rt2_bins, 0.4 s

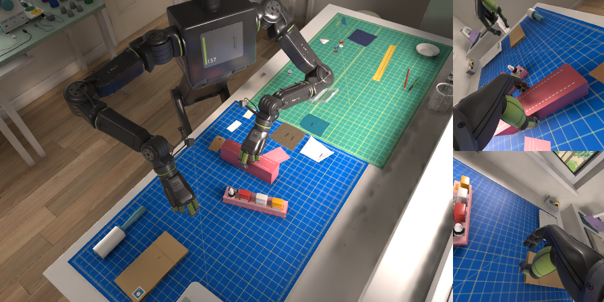R 517 -333 137, -1 1 -100, 98 18 -1, 36, tips 15 21 124, 24 72 125, 6 72 125, -10 41 66, -21 39 59. L 385 -42 60, 0 0 -100, -49 87 0, 54, tips 15 -11 125, 24 -80 125, 6 -80 125, -10 -40 66, -22 -40 59. Base. Camera 1107 -429 1102, -59 24 -77, 43 90 -5

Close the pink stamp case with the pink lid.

0 128 128 128 128 128 128 159 128 128 128 128 128 128 128 128 128 128 128 128 128 128 128 128 128 131 128 128 128 156 128 123 128 128 130 128 128 130 128 128 128 128 128 128 128 128 128 128
